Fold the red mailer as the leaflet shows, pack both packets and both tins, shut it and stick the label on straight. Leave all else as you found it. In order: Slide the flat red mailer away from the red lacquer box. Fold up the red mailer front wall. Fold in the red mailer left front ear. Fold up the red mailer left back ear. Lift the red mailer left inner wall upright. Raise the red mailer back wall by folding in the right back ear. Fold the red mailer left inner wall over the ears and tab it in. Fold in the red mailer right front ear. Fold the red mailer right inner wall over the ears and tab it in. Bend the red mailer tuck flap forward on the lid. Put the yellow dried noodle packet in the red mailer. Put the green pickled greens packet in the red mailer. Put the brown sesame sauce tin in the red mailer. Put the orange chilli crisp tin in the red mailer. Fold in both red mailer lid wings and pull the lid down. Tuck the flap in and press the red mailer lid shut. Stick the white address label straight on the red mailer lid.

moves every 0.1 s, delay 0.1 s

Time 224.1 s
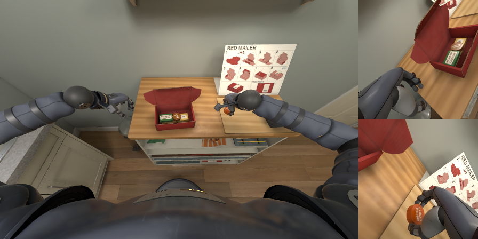C557 R562630349524597503490500599044t516518624i523577625m506576626r490542556l478541551e621583278 L435622338500600500459500409026t515474625i524433625m506432625r490460566l478461560e365566263 E500557

R451499504
R450501501
R450501499
R450502497e460511525
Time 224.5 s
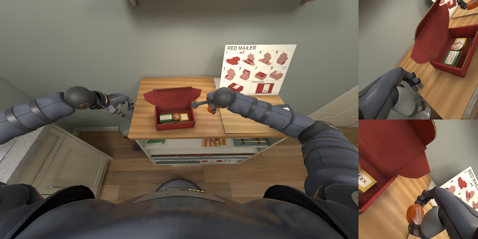C557 R540631351524597503490500599044t516518624i523577625m506576626r490542556l478542551e605591292 L435622338500600500459500409026t515474625i524433625m506432625r490460566l478461560e365567262 E500557

R450502495e459509522
R451503495e458509519
R457507497e462509513
R467513499e471509507
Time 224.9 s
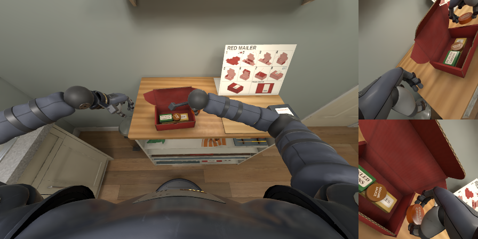C557 R518631349524597503490500599044t516518624i523577625m506576626r490542556l478542551e587595302 L435622338500600500459500409026t515474625i524433625m506432625r490460566l478461560e365566262 E500557

R480521501e482509501
R492528504
R498527504
R500519502
